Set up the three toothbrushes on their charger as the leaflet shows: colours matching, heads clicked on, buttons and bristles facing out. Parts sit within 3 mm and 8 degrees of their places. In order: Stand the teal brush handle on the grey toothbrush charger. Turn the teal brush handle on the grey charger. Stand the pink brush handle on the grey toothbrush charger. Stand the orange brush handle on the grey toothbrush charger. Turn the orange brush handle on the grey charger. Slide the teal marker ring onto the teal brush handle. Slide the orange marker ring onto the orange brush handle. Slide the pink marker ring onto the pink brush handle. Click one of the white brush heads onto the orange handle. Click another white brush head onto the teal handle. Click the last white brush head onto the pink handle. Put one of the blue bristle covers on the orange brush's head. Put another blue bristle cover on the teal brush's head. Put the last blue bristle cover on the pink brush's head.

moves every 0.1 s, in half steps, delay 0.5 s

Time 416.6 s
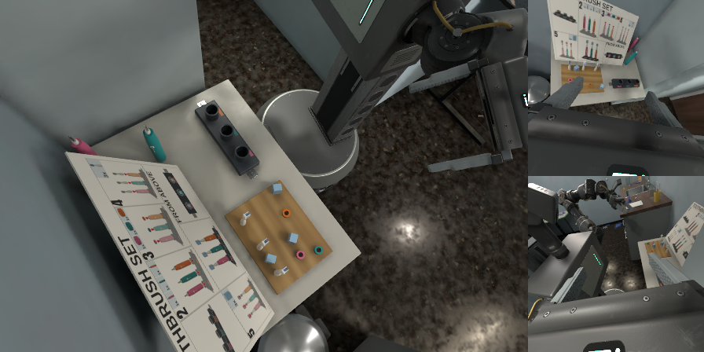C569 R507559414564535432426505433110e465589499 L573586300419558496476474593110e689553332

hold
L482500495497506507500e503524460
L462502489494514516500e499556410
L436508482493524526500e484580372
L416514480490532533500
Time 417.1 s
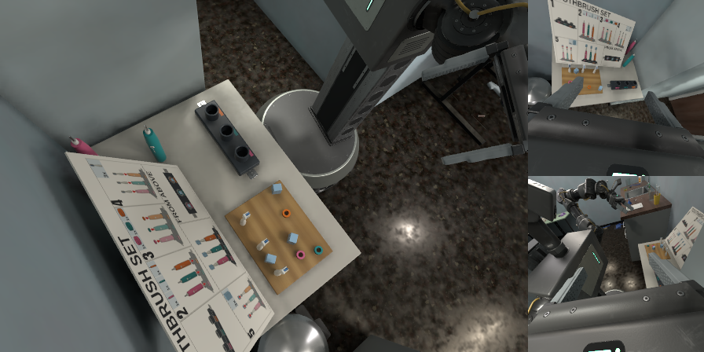C569 R507553414564535432426505433110e465583500 L573581300419558496476474593110e689546331

L404520491491532534500
L401526505493526530488
L401532516492520524500
L405536523493514519473
L411542529495506510500
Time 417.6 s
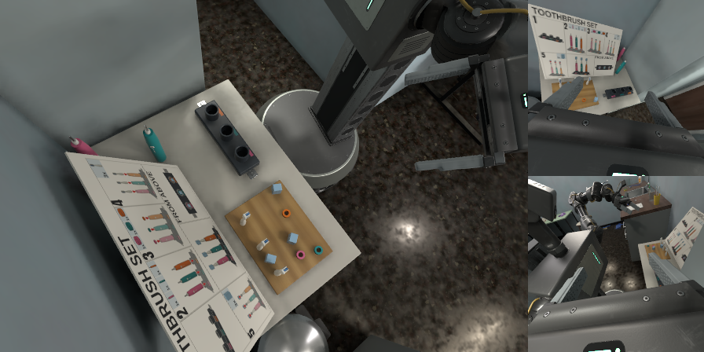C569 R507553414564535431426505433110e465583500 L560583297410543508497477597110e685562306

L416546533494500502489
L430542531493496497500
L444536527495494496500
L470520517498496497500
Re502500499 L492504505e481504493
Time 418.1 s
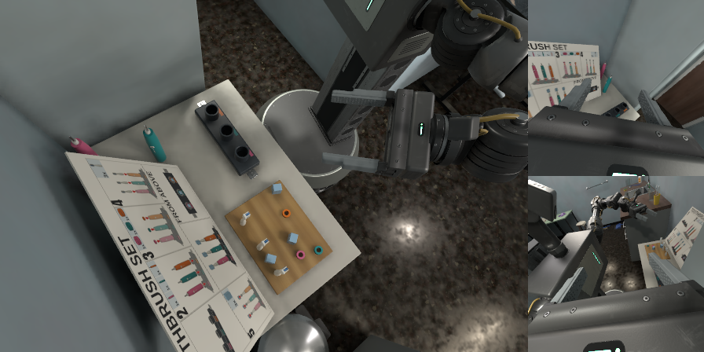C569 R507553414564535431426505433110e465583499 L536591301406526522518484597083e667576281

Le498490501
L503498501
hold
Le500492500
R500500500
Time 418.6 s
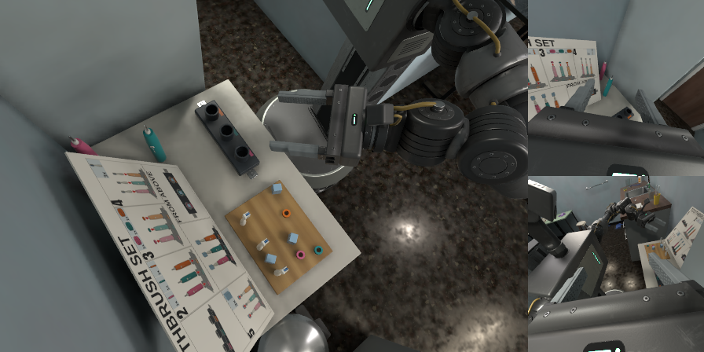C569 R507553414564535432426505433110e465583499 L521600307406528519515487598073e640594266

Le501494502
hold
Le500498500
Le500500500
hold
